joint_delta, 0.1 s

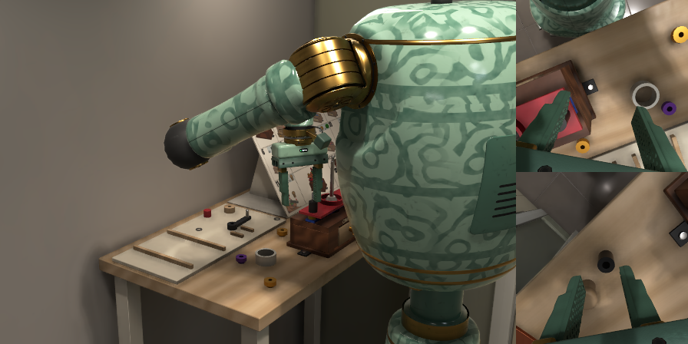R joints 54 47 -74 108 91 -101 97, 404 -226 66, 1 -1 -100, 14 99 -1, 36. L joints 60 30 -76 119 116 -128 118, 316 97 140, -14 3 -99, 22 98 0, 62. Torso joints 395. Base. Camera -888 939 697, 81 -49 -32, -52 -85 0

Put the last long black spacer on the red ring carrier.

R490490496494483510501500 L464554521466514524473500 B500500500
